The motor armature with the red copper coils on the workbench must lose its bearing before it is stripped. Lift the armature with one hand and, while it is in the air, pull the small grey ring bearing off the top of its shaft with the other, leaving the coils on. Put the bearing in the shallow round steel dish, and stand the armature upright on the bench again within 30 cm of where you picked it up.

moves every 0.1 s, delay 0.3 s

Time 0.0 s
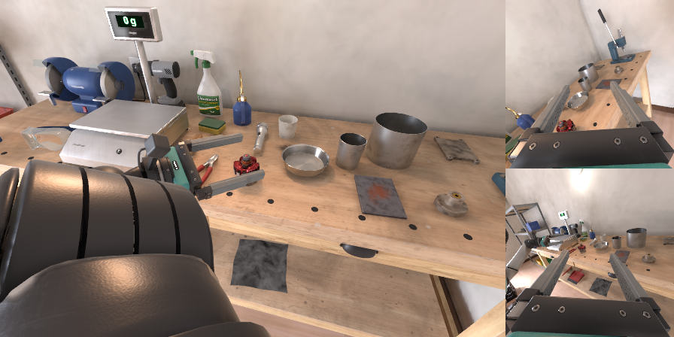C537 R585549264462508592589531534080e568584173 L499564346588507547543532415080e438590258

hold
R500497500 L500497500
R500490500e500491500 L500490500e500491500
R500482500e500482500 L500482500e500482500
R500477500e501478500 L500477500e499478501
R500476500e502478500 L500476500e498478502
R500478500e501479500 L500478500e499479501
R500482500e499481500 L500483500e502481499
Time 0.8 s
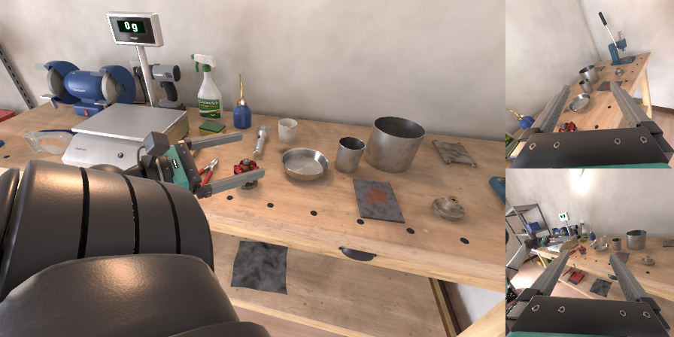C537 R585549264462508592589530534080e568585173 L499563346588507547543532415080e438591259

R500490500e496486499 L500490500e504485497
hold
hold
hold
hold
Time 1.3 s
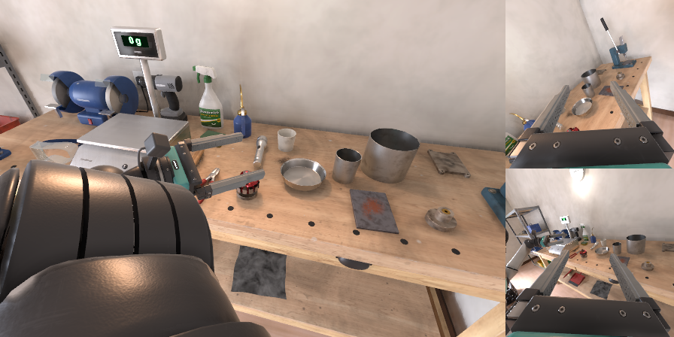C537 R585550264462508592589531534080e568584173 L499564346588507547543532415080e438590258

hold
L498506504498497500500
L496513509495493501500
L494519514492489501500
L492523517490487501500
L491525518490486501500
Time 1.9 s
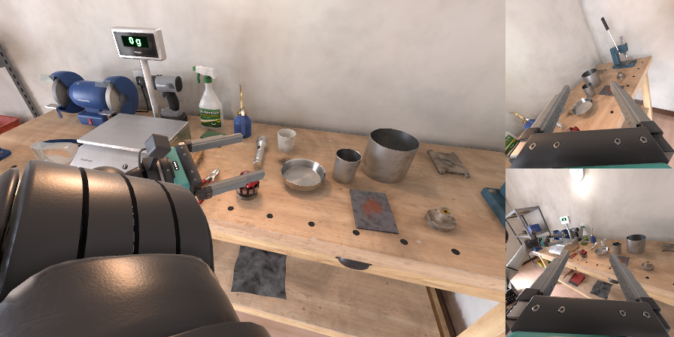C537 R585549264462508592589531534080e568584173 L499565347587508549544531416080e438590258

L490526518490485501500
L491526518490485501500
L491526517489485501500
L490526517489485501500
L490526517490485502500
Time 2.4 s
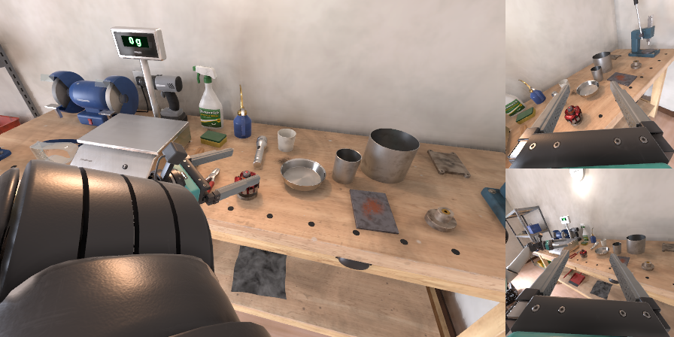C537 R585549264462508592589531534080e568584173 L495578356573519566563518425080e441591255

L491526517490486502500
L490527517489486501500
L490528517489485501500e533513512
L491529518490486502500e544514514
R500500500 L496532521492489502500e547512517
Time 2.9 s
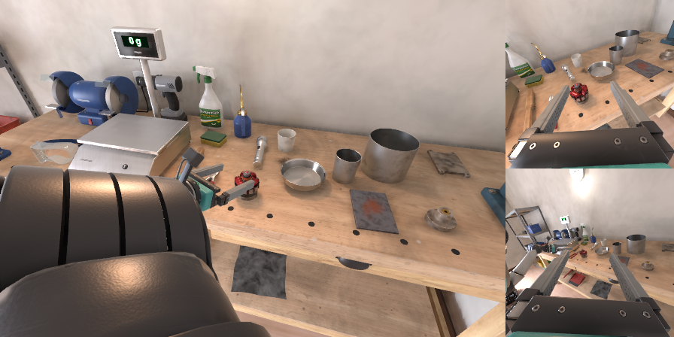C537 R585549264462508592589531534080e568584173 L490592366552535578581506442080e450596257

L501533523495492501500e538508518
L503528521497496500500
L504521516
L503510509
hold
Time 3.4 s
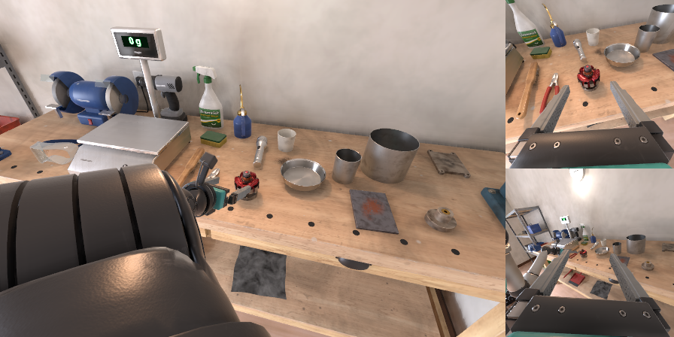C537 R585550264462508592589531534080e568584173 L487609377534549580592500461080e471602265

L500500499
hold
L500500500
hold
L502503504
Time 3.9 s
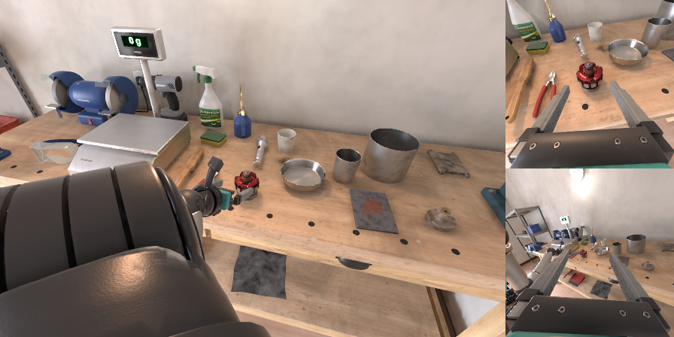C537 R585549264462508592589531534080e568584173 L489614381533550580592500462080e473602268

L504508510
L506511516
L507512518
L507513518
L507514518
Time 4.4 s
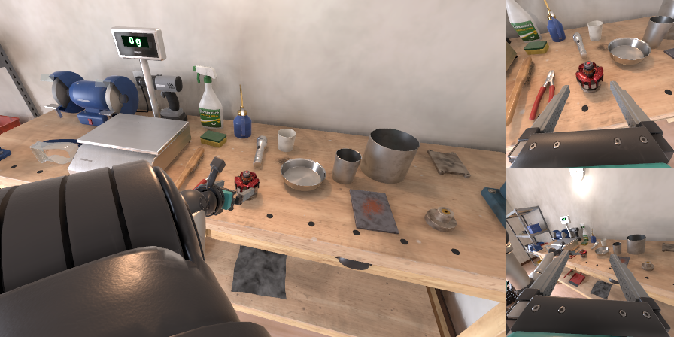C537 R585549264462508592589531534080e568584173 L490617384533550580592500462080e473602270

L506512517500499500500
L505510514
L505508512
L504507511
L504506511
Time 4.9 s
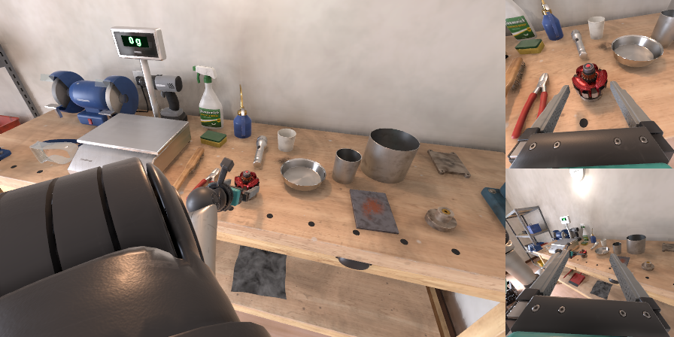C537 R585549264462508592589531534080e568584173 L494624394533550580593500462080e476602278

L504506511
L504507510
L504507511
L503505508
L502502504
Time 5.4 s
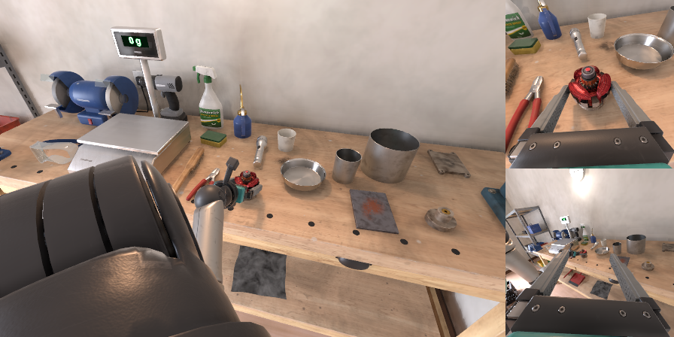C537 R585549264462508592589531534080e568584173 L497628401533550580593500462080e478601285

hold
L500500500
hold
R500501503 L500500499500500500460
R499502507501501499500 L500500500500500500460
R499504512501502498500 L500500500500500500460
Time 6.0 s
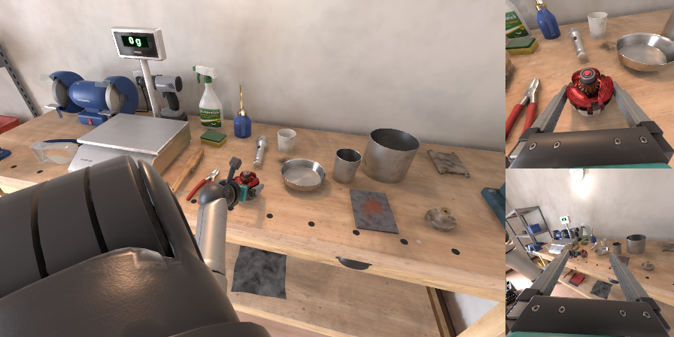C537 R585549264462508592589531534080e568584173 L498629403533550580593500462080e479600287

R499506516501503497500 L500500500500500500490
R498507521502503497500 L500498500500500500490
R498509524502503497500 L500493500500500500490
R498509525502504497500 L500488500
R498509525502504496500 L500483501
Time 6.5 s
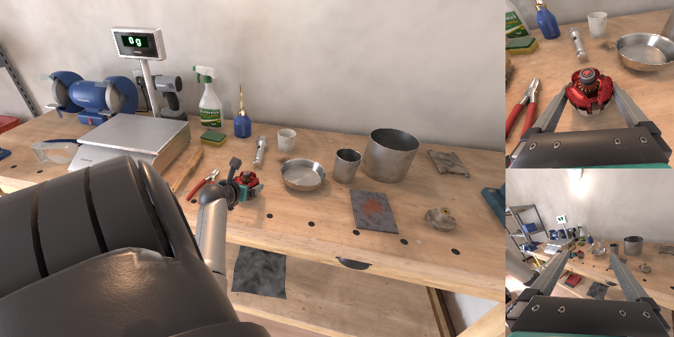C537 R585551271465507593591527532080e567585176 L498629403533550580593500462077e479600287

R498509525502504496500 L500477501e498499502
R499509526502504496500 L500467500
R498509525502504497500 L506460496501502500500
R498509525503504497500 L517459491501506500500
R498510525503504496500 L529464485501510500500
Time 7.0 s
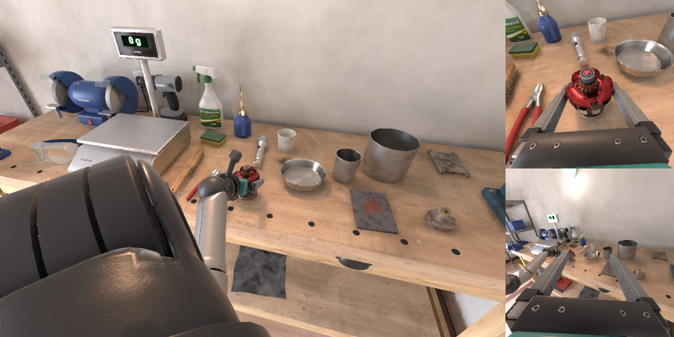C537 R584557285472506596594520527080e565589183 L498622402533551580593500462077e479600287

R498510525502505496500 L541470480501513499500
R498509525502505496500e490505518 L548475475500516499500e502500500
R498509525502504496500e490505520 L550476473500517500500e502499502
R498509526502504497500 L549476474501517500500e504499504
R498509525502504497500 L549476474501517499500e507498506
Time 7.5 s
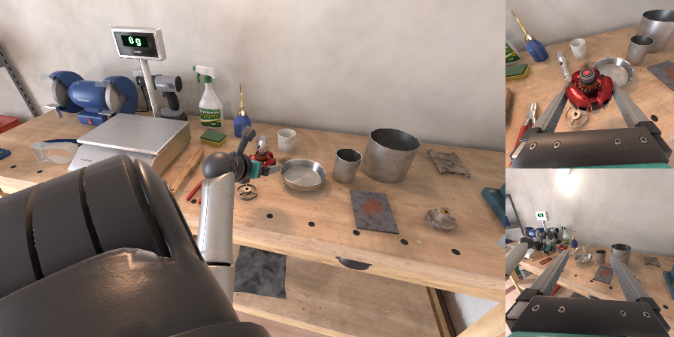C537 R583562299480503598597512520080e561592192 L512604395545550574585500448077e481600288

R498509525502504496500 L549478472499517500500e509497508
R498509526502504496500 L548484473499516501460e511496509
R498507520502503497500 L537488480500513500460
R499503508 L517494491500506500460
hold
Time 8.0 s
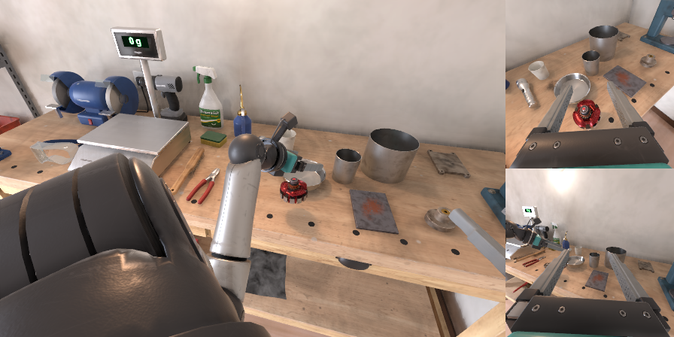C537 R582567314487500599599504513080e556594203 L539591380566550556565500424067e484599291

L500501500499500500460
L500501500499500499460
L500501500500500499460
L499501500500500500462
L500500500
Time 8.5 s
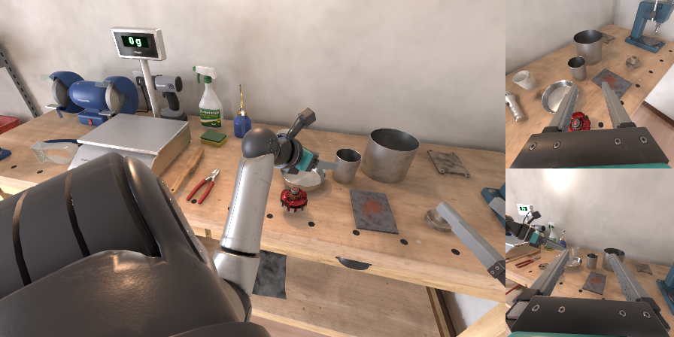C537 R581569318489499599599502511080e554594206 L545589377570550550558500419038e487598293

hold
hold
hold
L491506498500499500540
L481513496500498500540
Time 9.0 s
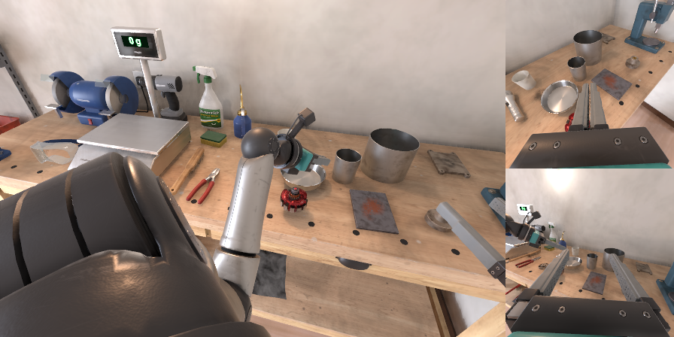C537 R581569318489499599599502511080e554594206 L546589376570550550558500419000e487598293

L473519495500498500540
L468522494500497500540
L466524493500497500540
L466525493500497500540
L472526495500497500540
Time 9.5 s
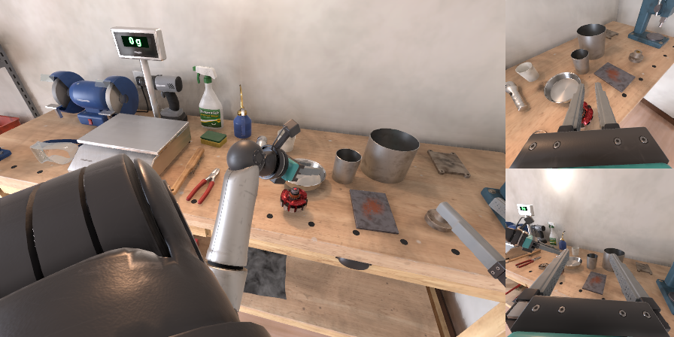C537 R581569318489499599599502511080e554594206 L536595375569550552560500420025e483600288

L479527496500498500533
L488528498e490501486
L494529499
L498526500
L499521500
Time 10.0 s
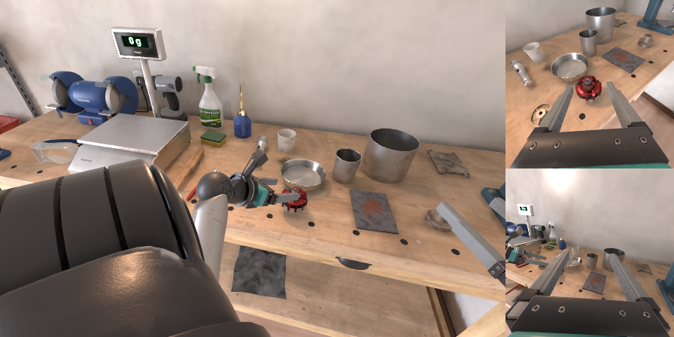C537 R581569318489499599599502511080e554594206 L521610372567550555564499423070e474602276

L500513500
hold
hold
hold
hold
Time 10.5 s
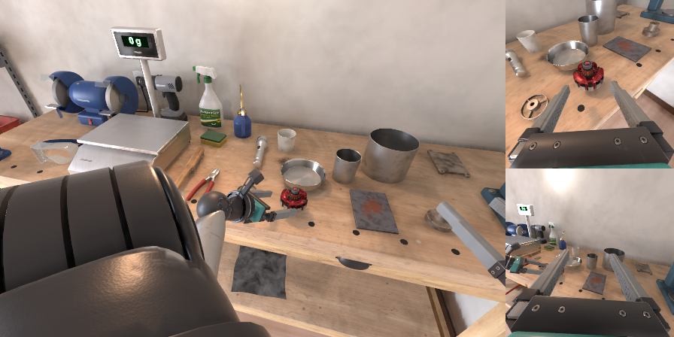C537 R581568318489499599599502511080e554594206 L521621372567550555564499423080e472602272

L506504506
L513509512
L515511514
L513510512
L511508510
L510508509
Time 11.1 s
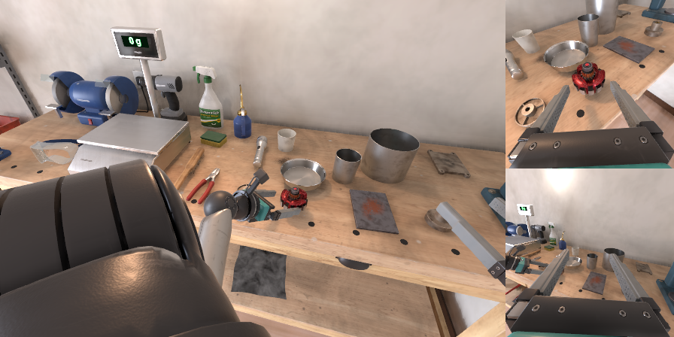C537 R581568318489499599599502511080e554594206 L524623375567550555564499423080e474602275

L510508509
L510508508
L510507508
L509507508
L505504505
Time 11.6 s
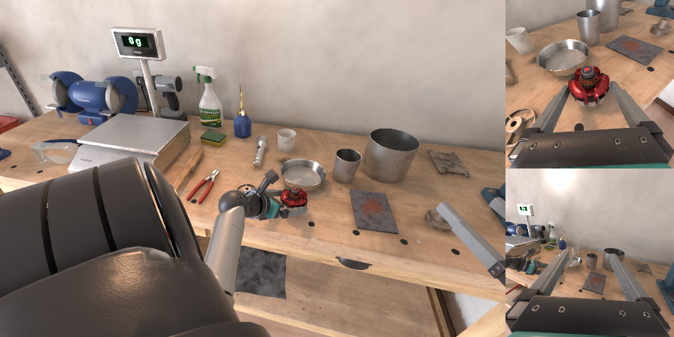C537 R581568318489499599599502511080e554594206 L531628381567550555564500423080e480601281

L502501501500499500500
hold
L500500499500500500500
hold
L500500500500500500460
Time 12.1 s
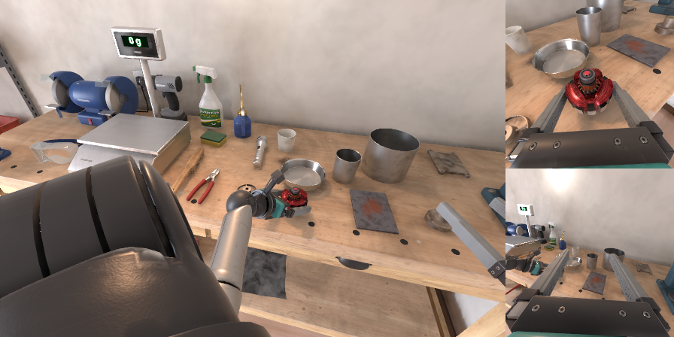C537 R581568318489499599599502511080e554594206 L534630383566550556565500424080e482601283

L500500500500500500460
L500500500500500500490
L500500500500500500490
L500500500500500500490
hold
L500499500
L500493500
L500484500
L501469501
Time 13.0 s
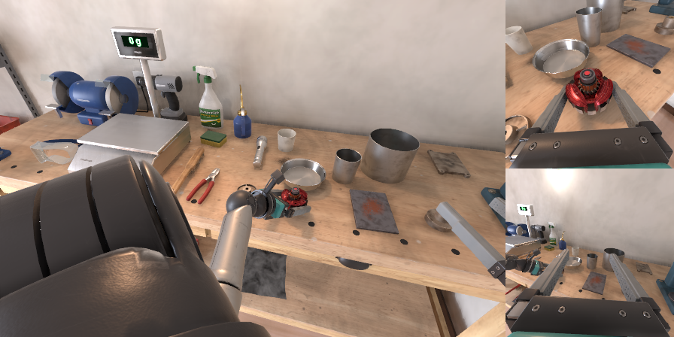C537 R581568318489499599599502511080e554594206 L534630383566550556565500424078e482601283

L502459500501501499500
L508455495501503499500
L517456491501505500500
L527461486501508500500
R500500500 L534465482500510499500e508496511
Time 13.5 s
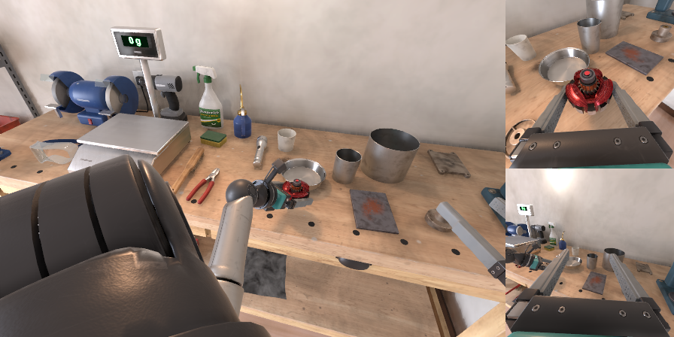C537 R581568318489499599599502511080e554594206 L534618382567551555564500423078e483601284

R499500504 L537466480500511499500e509496512
R499501508 L537466479501512499500
R499501513500501499500 L536468479501512499500
R498502517 L536467479500511499500
R497501519501501499500 L536468479500511500500
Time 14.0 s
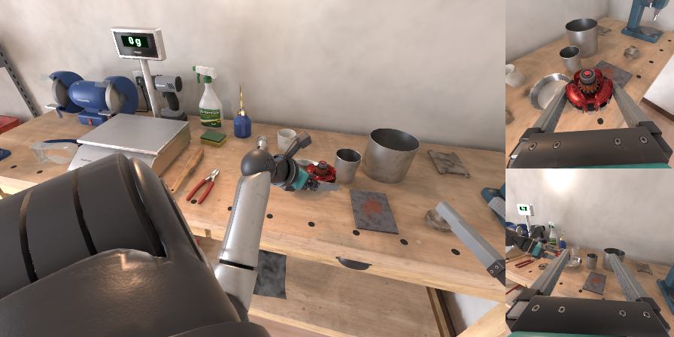C537 R581569319489499599599502511080e554594207 L549600375574551544552500414078e487599289

R498501519 L536467479500511499500
R498502518 L535468479500511499500
R498501517500501499500 L533469480500511499500
R499501513 L528473483500509499500
R499501509 L520480487500507499500
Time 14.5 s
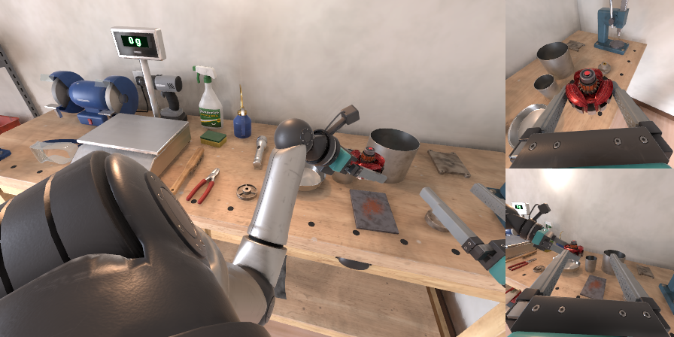C537 R580569328490498599599501510080e554592214 L569583363582550527532500405078e497594297

R499501504 L510489493
hold
L499497499
hold
hold
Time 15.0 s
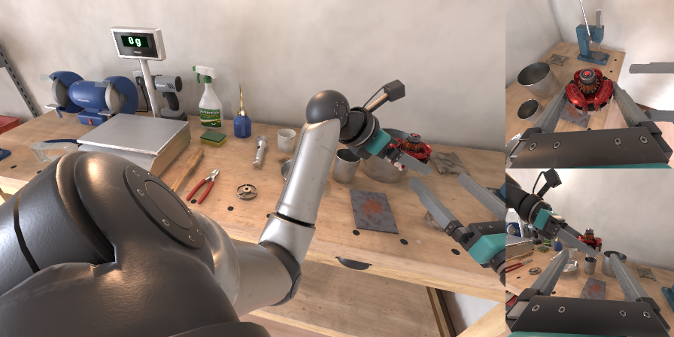C537 R580570335491498600600500509080e554590219 L582572355585550515518500402078e506588303

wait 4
R500499499e504499497
Re514496491
Re522493486
R500500499e525490486
Re524488487
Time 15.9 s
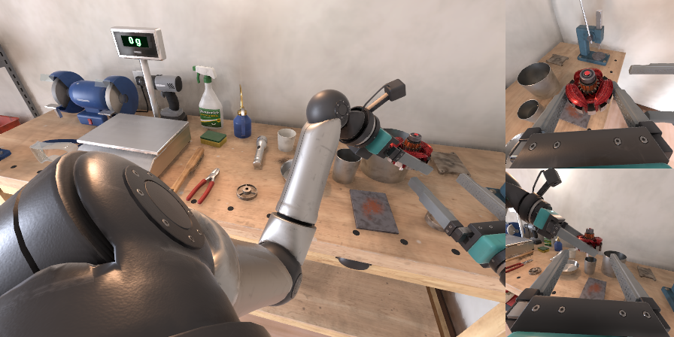C537 R580570334491499600600500509080e556589217 L582572355585550515518500402078e506588302

Re523487489
Re523485490
R498502505e515488499
R496504513
R494503522 L499498500
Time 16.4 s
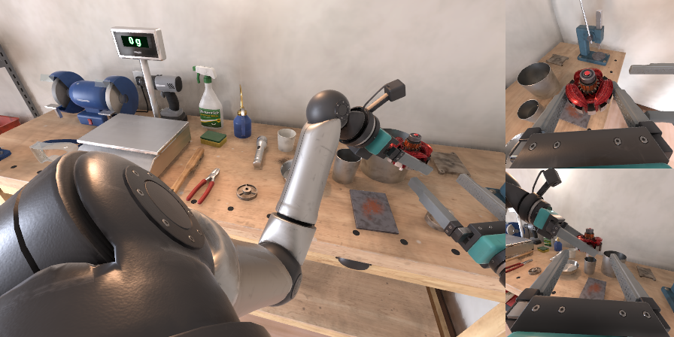C537 R580570334491498600600500509080e570582211 L582572355585550515518500402078e506588302

R495501526e494493526
R496500525e494492525
R497500522
R498500518
R499499515
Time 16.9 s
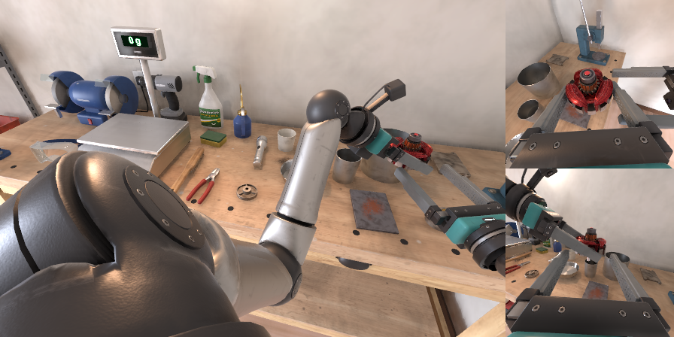C537 R578571346491498600600500509080e568579221 L582572355585550515518500402078e506588303

R499499513
R499500513
R499499513
R498499512
R498499508
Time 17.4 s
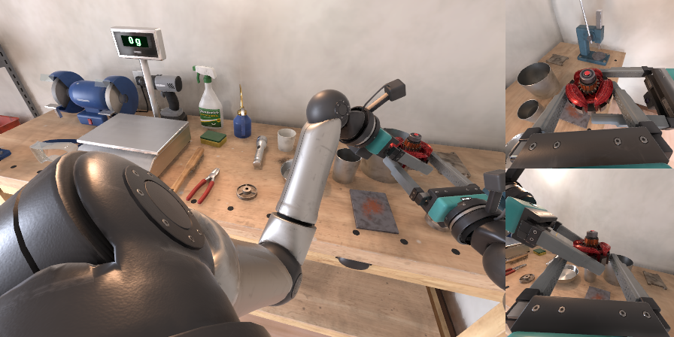C537 R577571354490498600600500510080e564576229 L582572355585550515518500402078e506588303

R499500503
hold
R500500500500501500460
R500500500500501500460
R499500499500500500460
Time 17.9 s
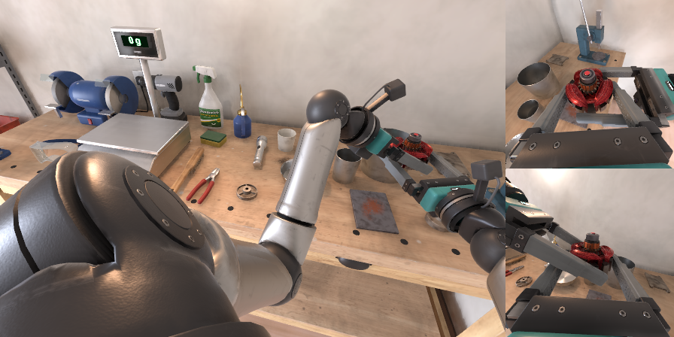C537 R577571359491498600600500509080e561574235 L582572355585550515518500402078e506588303

R499500499500500500490
R499500499500500500490
R500500500500500500490
hold
hold
hold
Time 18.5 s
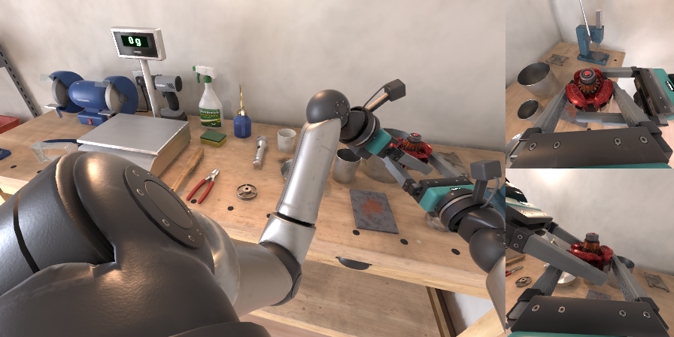C537 R577571359491498600600500509078e562574235 L582572355585550515518500402078e506588303

hold
R499500499 L500499499501500500510
hold
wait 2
R499499500 L498497500
L492498498
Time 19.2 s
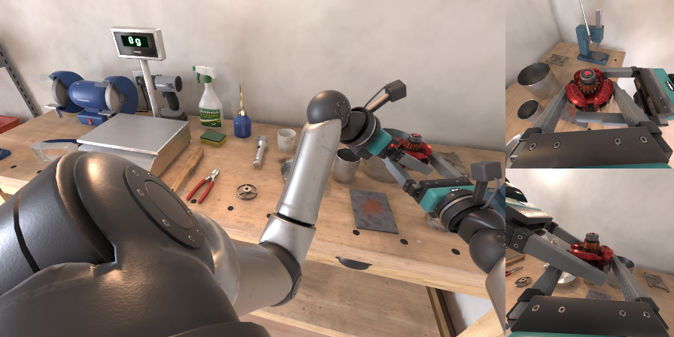C537 R577571359491498600600500509078e561574235 L582572355585550515518500402078e506588302

L486494497500500500500
L485490497500500497500
L487487497501501493500
L493484497502501489500
L497482498503500485500
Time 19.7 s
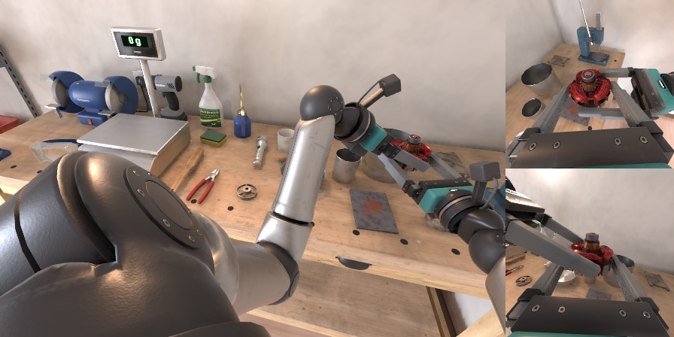C537 R577572359491499600600500509078e562574235 L578569354586549516518500402080e505588303

L500483499503500483500
L501483500503500483500
L501483500503500483500
L500484500503500484500
L500487500503500487500
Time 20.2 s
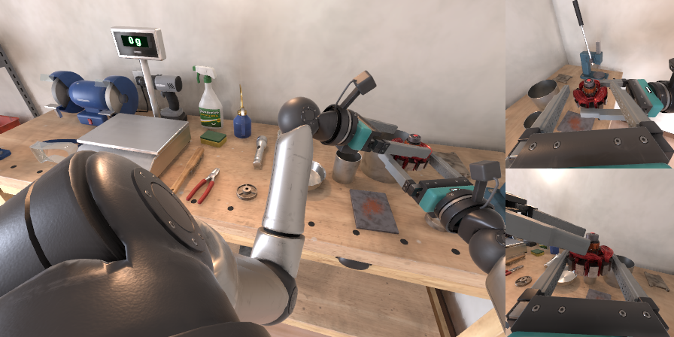C537 R577572359491499600600500509078e562574235 L576560354595525517517500401080e504591298

L500491499502500490500
L500495499
hold
hold
hold
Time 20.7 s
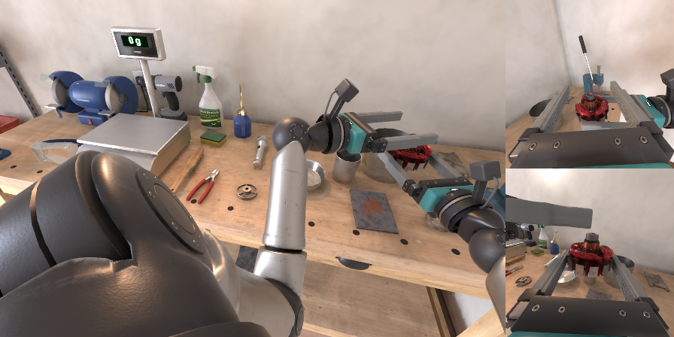C537 R577572359491499600600500509078e561574235 L576553354599500517517500401080e505593291

hold
hold
L499500499
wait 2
L501500499500500500460
L506502500500500500460
L512504502500500500460
L514506503499499500466
L512507502
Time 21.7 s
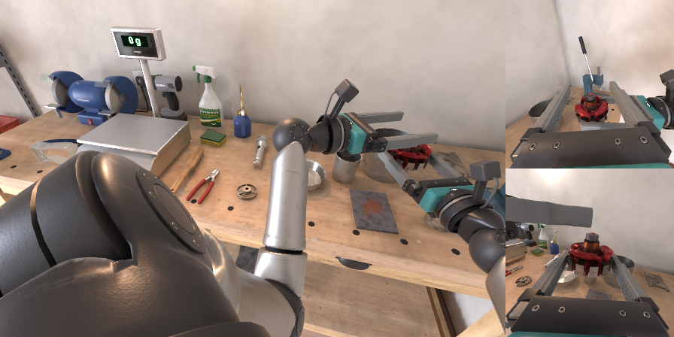C537 R577572359491499600600500509078e562574235 L577553354599500517517500401068e506593290

L507508501
L502509500
L500506499
hold
hold
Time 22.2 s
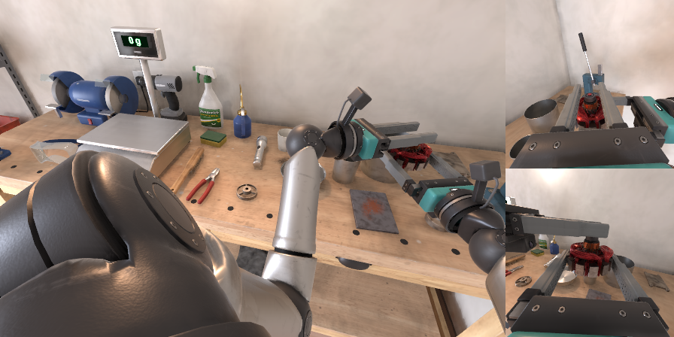C537 R577572359491499600600500509078e561574235 L582558355598501518518499402034e507593289

L499500500500500500489
hold
hold
hold
L500500499
L500502499
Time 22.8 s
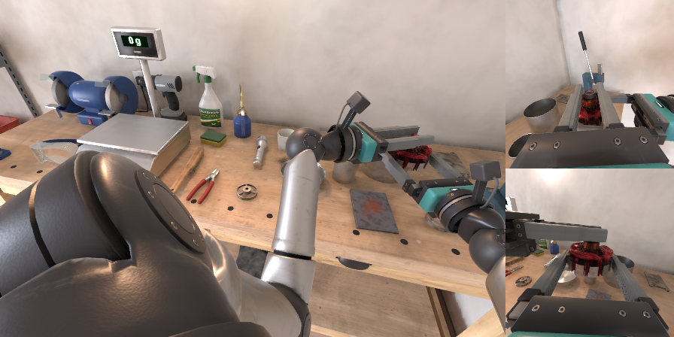C537 R577572359491499600600500509078e562574235 L582558355598500518518499402023e507593288

L500505499500500500477
hold
hold
hold
hold
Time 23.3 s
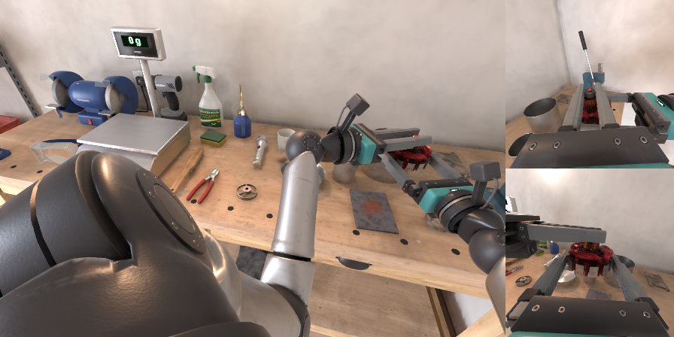C537 R577572358491499600600500509078e561574235 L582559355598500518518499402020e507594288

L500501499
L500500499500501500500
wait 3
R499516500499499500500 L501430500502500491500
R500531500498499500500 L500372500503500484500
R499536498 L499401498502501488500
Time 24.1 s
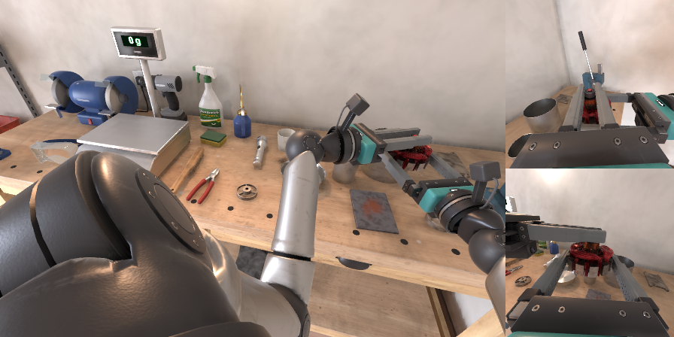C537 R577572359492499600600500508078e561574235 L582559355598500518518499402019e507594288

R500503499500500500500 L499469499
hold
hold
hold
R500489500501500500500 L500513499500500502534
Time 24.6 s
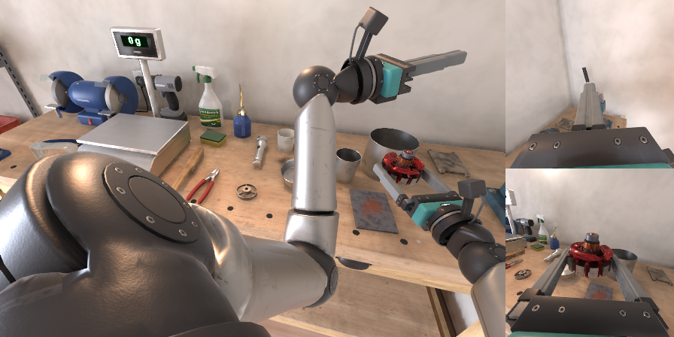C537 R577581359491501600600500509078e558575236 L582523355597485518518499402000e517583300

R499480500502500500500 L499527499499500504500
R499476500502500500500 L499537499499500505500
R500479500502500500500 L500545500499500507500
R501485500 L501547500499500507500
R500495499501500500500 L500544499499500506500
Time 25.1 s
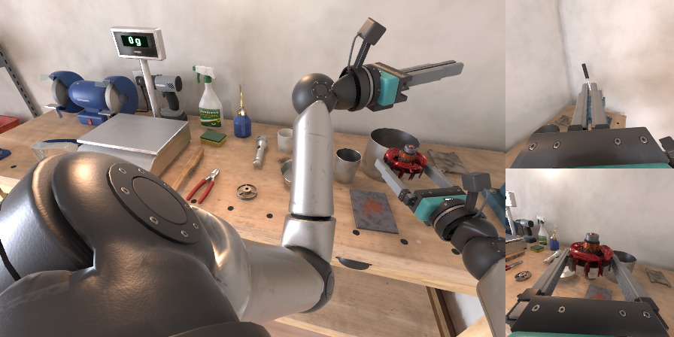C537 R577577359491500600600500509078e559575236 L582529355598488518518499402008e516585298

L499534499499500505500
L499523499
L500517500500500501500
R499498500 L500514500
L500508500
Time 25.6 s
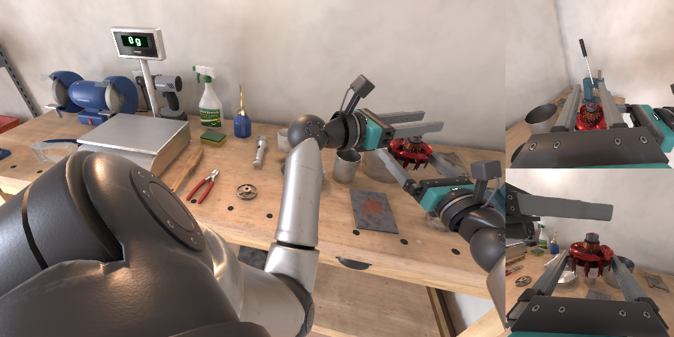C537 R577571359491498600600500509078e562573235 L582552355598499518518499402034e508592291

hold
hold
L499499499500500500489
hold
hold
